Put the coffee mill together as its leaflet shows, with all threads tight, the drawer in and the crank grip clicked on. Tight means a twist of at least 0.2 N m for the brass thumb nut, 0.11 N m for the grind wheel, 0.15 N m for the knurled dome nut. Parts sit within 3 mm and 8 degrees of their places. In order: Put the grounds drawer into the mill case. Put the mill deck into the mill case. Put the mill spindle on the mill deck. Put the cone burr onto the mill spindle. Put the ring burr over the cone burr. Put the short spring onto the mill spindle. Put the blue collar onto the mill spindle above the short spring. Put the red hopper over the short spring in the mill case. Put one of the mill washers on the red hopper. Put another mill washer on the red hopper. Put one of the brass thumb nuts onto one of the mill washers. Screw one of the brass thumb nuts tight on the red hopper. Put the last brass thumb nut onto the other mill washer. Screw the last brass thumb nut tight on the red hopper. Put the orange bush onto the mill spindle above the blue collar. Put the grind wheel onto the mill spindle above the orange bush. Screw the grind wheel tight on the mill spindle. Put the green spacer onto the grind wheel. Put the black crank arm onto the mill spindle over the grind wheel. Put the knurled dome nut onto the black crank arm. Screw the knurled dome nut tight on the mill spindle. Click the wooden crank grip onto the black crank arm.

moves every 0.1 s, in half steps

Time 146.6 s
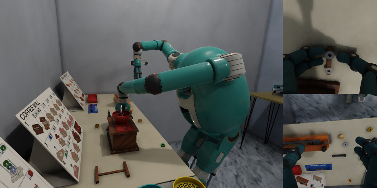C513 R492547565500600500526500403106t500438645i512561647m488561647e546483617 L472609492495600499596505529024t500521630i512480631m488480631e515532432

Lt500497500i500505500m500505500
Lt500497499i500505500m500505500
Lt500497499i500505500m500505500
Lt500496500i500505500m500505500
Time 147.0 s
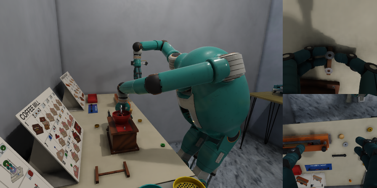C513 R492547565500600500526500403106t500438645i512561647m488561647e546483617 L472609492495600499596505529013t500517629i512487631m488487631e515532432

Lt500496500i500505500m500505500
Lt500496500i500505500m500505500
Lt500501500i500500499m500505500
Lt500500499i500501499m500501499
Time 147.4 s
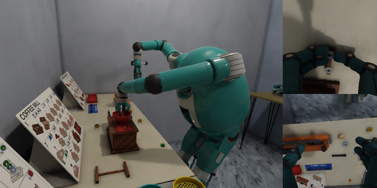C513 R492547565500600500526500403106t500438645i512561647m488561647e546483617 L472608492495600499596505529007t500515630i512490631m488490632e515532432

Lt500497498i500502499m500502498
Lt500495498i500503499m500503498
Lt500496498
L500484498
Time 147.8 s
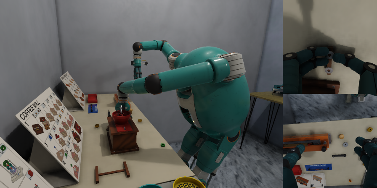C513 R492547565500600500526500403106t500438645i512561647m488561647e546483617 L472608492495600499596505529006t500513629i512490631m488490631e515532432

L499456494m500504498
L498428473i500504498
L497414444
L499408421
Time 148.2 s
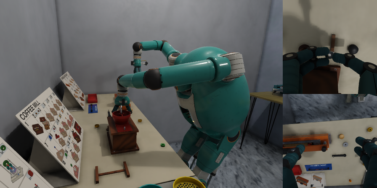C513 R492547565500600500526500403106t500438645i512561647m488561647e546483617 L471595486495600499596505529005t500513629i512491631m488492631e514524423

L499406411
L499412411
L497416411
L499450430
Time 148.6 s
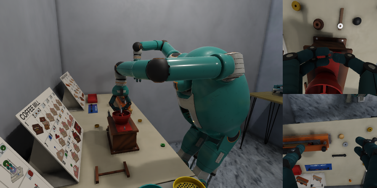C513 R492547565500600500526500403106t500438645i512561647m488561647e546483617 L471576467495600500596505529005t500513629i512491631m488492631e517513405

L500502459
L499528485
L499518496
hold
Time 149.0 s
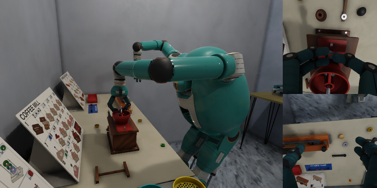C513 R492547565500600500526500403106t500438645i512561647m488561647e546483617 L471577461495600499596505529005t500513629i512491631m488492631e518514401

hold
hold
L498514510499502498500
L497524520
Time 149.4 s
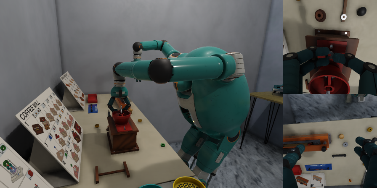C513 R492547565500600500526500403106t500438645i512561647m488561647e546483617 L471578462496600499596504528005t500513629i512491631m488492631e518514402

L500526516
L501520506
L500518502
L500516500
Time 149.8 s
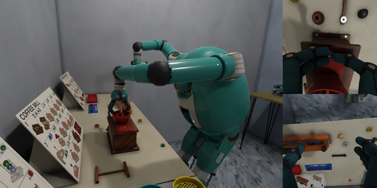C513 R492547565500600500526500403106t500438645i512561647m488561647e546483617 L471583464497600499596504528005t500513629i512491631m488492631e517517404

L500510500
hold
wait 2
Lt500498499i500502499m500501499
L500498500t500503500i500496500m500495500
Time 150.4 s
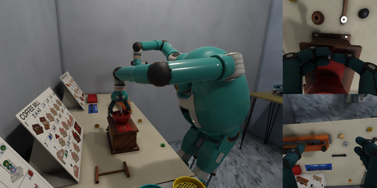C513 R492547565500600500526500403106t500438645i512561647m488561647e546483617 L471584464496600499596504528005t500513629i512491631m488492631e517518404

Lt500508501i500489500m500488500
L500492500t500510502i500487500m500487500
L501474504t500507500m500490500
L502460517m500495500
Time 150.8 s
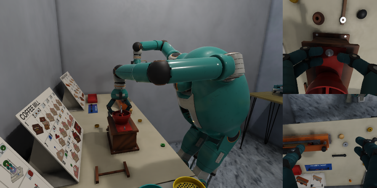C513 R492547565500600500526500403106t500438645i512561647m488561647e546483617 L471580465496600499596504528026t500523630i512479630m488479630e517516404

L508478551
L513510581
L514540579500500502500
L511558558501500502500
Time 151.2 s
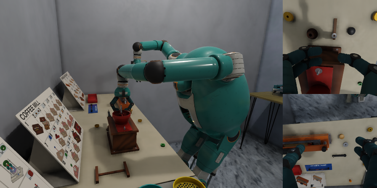C513 R492547565500600500526500403106t500438645i512561647m488561647e546483617 L473584480496600499596504528028t500523629i512478631m488478631e514517415

L507564532
L501558513
L500550502
L500542500
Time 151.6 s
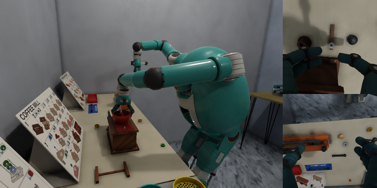C513 R492547565500600500526500403106t500438645i512561647m488561647e546483617 L474595483496600499596504528028t500523629i512478631m488478631e514524419

L500524500
hold
hold
L502526499500498500500
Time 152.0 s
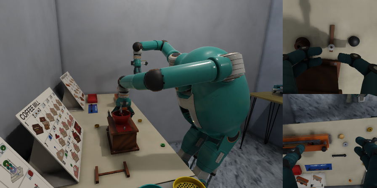C513 R492547565500600500526500403106t500438645i512561647m488561647e546483617 L474598483495600499596505528028t500523629i512478631m488478631e515526420

L502548499
L502552500
L500540502
L502524499
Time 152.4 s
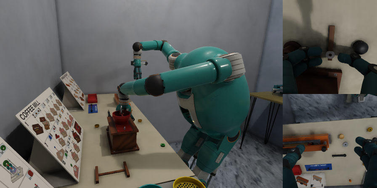C513 R492547565500600500526500403106t500438645i512561647m488561647e546483617 L474609482496600499596504529028t500523629i512478631m488478631e516531421

hold
L500500500
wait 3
L500498502
L498496501
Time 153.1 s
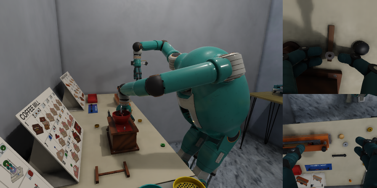C513 R492547565500600500526500403106t500438645i512561647m488561647e546483617 L474609483496600499596505529028t500523629i512478631m488478631e516532421

hold
hold
hold
Lt500494500i500505500m500505500
hold
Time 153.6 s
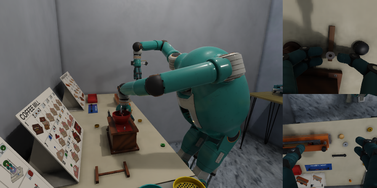C513 R492547565500600500526500403106t500438645i512561647m488561647e546483617 L474608483496600499596505529023t500520629i512480631m488480631e516532421

Li500505500m500505500
Lt500497500i500505500m500505500
Li500505500m500505500
Lt500498500i500505500m500505500
